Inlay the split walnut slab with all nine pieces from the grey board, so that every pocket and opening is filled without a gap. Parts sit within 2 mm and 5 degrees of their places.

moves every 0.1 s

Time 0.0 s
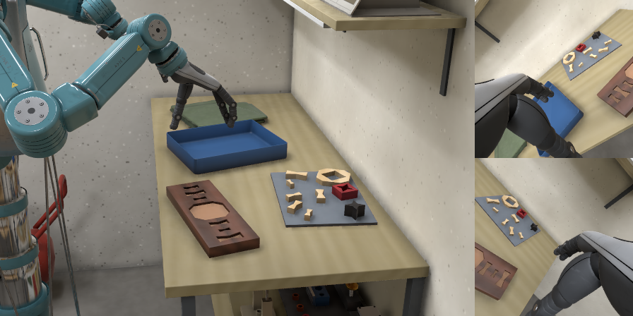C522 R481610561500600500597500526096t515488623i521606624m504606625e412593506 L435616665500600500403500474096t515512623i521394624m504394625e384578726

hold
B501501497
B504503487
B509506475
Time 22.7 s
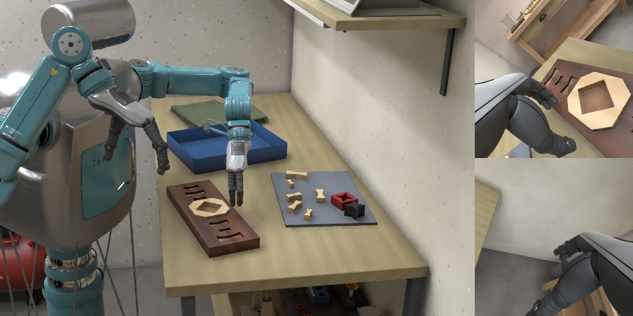C522 R454610508500600500591500460096t515488623i521606624m504606625e391616491 L499677612500600501490499600064t515492625i521414626m504413625e495630707

L524500505500481499500
L524500505500482499500
L524500505500482500500
L524500504500481500500
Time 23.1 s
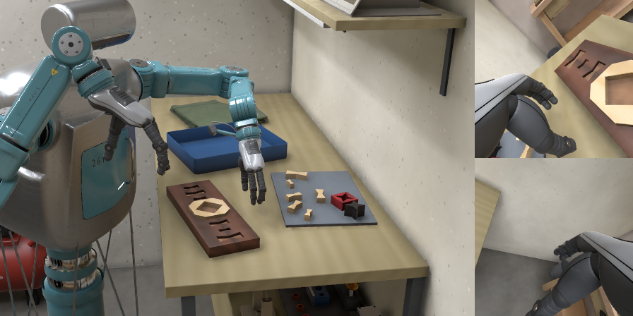C522 R454610508500600500591500460096t515488623i521606624m504606625e391616491 L508677614500600501467499594064t515492625i521414626m504413625e495630709

L524500504500481499500
L523500504500482499500
L523500505500482499500
L524500505500482499500
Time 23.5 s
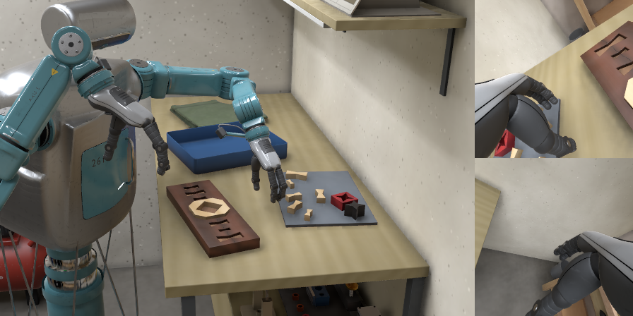C522 R454610508500600500591500460096t515488623i521606624m504606625e391616491 L519677616500600501440500580064t515492625i521414626m504413625e495631708

L524500505500482499500e502499496
L524501505500481500500e503498494
L523500504500481500500
L523500504500482499500
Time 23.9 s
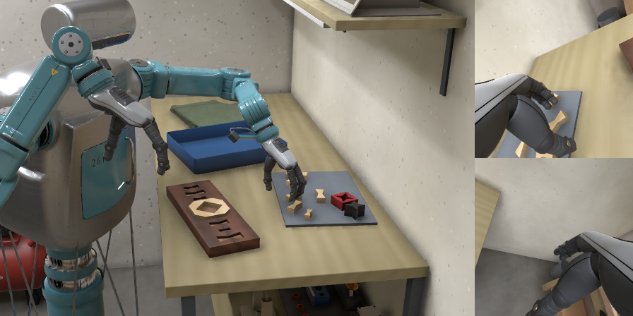C522 R454610508500600500591500460096t515488623i521606624m504606625e391616491 L528677618500600501423500563064t515492625i521414626m504413625e496630705

L524500505500482499500
L524500505500482499500
L524500505500482499500
L523500504500481499500
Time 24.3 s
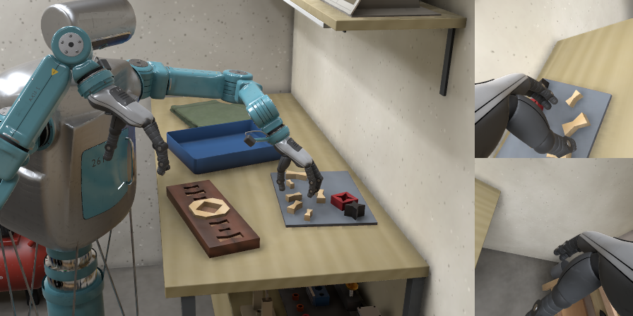C522 R454610508500600500591500460096t515488623i521606624m504606625e391616491 L540677620501600501407501537064t515492625i521414626m504413625e498631700

L523500504500481500500
L524500504499482500500
L524500505500482499500e504497485
L524500505500482499500
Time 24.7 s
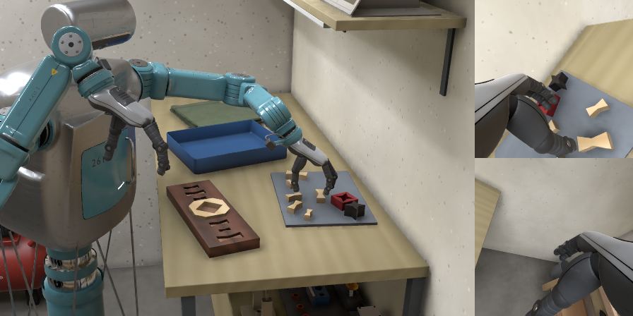C522 R454610508500600500591500460096t515488623i521606624m504606625e391616491 L550677622501600500401501511064t515492625i521414626m504413625e500631694

L523500505500482499500
L523501505500481499500
L524500504500481499500
L524499504500482500500
